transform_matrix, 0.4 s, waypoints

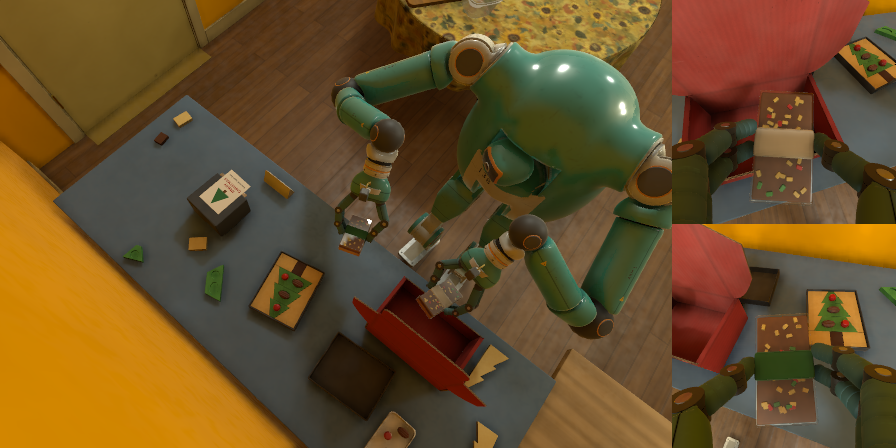R 495 -178 168, 64 27 -72, 38 -93 -1, 50, tips 0 -33 145, 12 33 147, -12 33 147. L 474 65 153, 67 -17 -72, -24 -97 0, 50, tips 0 34 145, 12 -33 147, -12 -33 146. Base. Camera 824 24 1093, -31 -25 -92, -68 73 3
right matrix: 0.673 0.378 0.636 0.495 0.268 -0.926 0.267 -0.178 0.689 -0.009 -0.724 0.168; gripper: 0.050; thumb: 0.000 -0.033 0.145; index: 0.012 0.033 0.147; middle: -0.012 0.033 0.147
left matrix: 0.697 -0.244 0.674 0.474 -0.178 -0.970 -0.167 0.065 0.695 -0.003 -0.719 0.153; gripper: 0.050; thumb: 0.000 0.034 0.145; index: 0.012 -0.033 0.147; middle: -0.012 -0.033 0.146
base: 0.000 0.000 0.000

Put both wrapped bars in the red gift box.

right matrix: 0.672 0.378 0.636 0.495 0.268 -0.926 0.267 -0.178 0.690 -0.009 -0.724 0.168; gripper: 0.035; thumb: 0.000 -0.025 0.144; index: 0.012 0.026 0.146; middle: -0.012 0.026 0.145
left matrix: 0.697 -0.243 0.675 0.474 -0.178 -0.970 -0.167 0.065 0.695 -0.004 -0.719 0.154; gripper: 0.035; thumb: 0.000 0.026 0.144; index: 0.012 -0.026 0.146; middle: -0.012 -0.027 0.145
base: -0.007 0.042 0.037
